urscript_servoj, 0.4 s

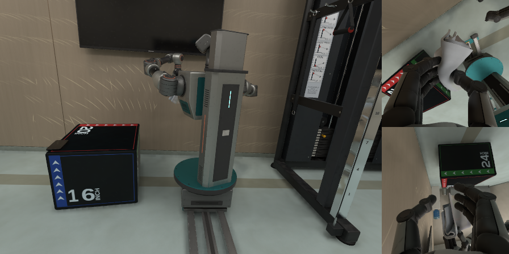R joints 73 61 -84 92 -47 51 20, 585 -201 632, 15 80 -57, -98 19 0, 36, tips 0 -28 145, 23 26 146, 0 26 146, -23 26 146. L joints 103 5 -83 58 -83 104 -92, 594 -14 768, 0 0 -100, -83 -56 0, 16, tips 0 16 145, 23 -15 147, 0 -17 147, -23 -15 147. Torso joints 308. Base. Camera -1036 670 944, 85 -44 -29, -44 -89 6
servoj([1.2817, 1.0636, -1.4707, 1.6109, -0.8233, 0.8914, 0.3468]) # right
rq_move(182) # right
set_thumb([0.000, -0.028, 0.145]) # right
set_index([0.023, 0.026, 0.146]) # right
set_middle([0.000, 0.026, 0.146]) # right
set_ring([-0.023, 0.026, 0.146]) # right
servoj([1.8047, 0.0938, -1.4415, 1.0079, -1.4521, 1.8180, -1.6060]) # left
rq_move(223) # left
set_thumb([0.000, 0.016, 0.145]) # left
set_index([0.023, -0.015, 0.147]) # left
set_middle([0.000, -0.017, 0.147]) # left
set_ring([-0.023, -0.015, 0.147]) # left
set_torso([0.308])
set_base([0.000, 0.000, 0.0000])

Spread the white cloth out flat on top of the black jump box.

servoj([1.2822, 1.0657, -1.4707, 1.6144, -0.8251, 0.8885, 0.3488]) # right
rq_move(181) # right
servoj([1.8058, 0.0929, -1.4415, 1.0076, -1.4515, 1.8197, -1.6050]) # left
rq_move(229) # left
set_thumb([0.000, 0.014, 0.145]) # left
set_index([0.023, -0.014, 0.146]) # left
set_middle([0.000, -0.016, 0.146]) # left
set_ring([-0.023, -0.014, 0.147]) # left
set_base([0.008, -0.004, 0.2435])
